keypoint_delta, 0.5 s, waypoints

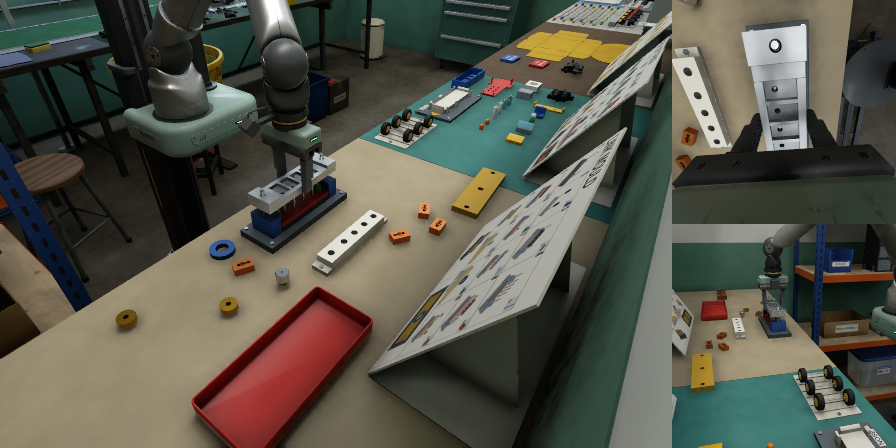R -83 426 671, 0 100 0, -79 0 62, 56. Camera 516, 0 63 78, 100 0 0

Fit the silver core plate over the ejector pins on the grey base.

R500511500492501507508501494
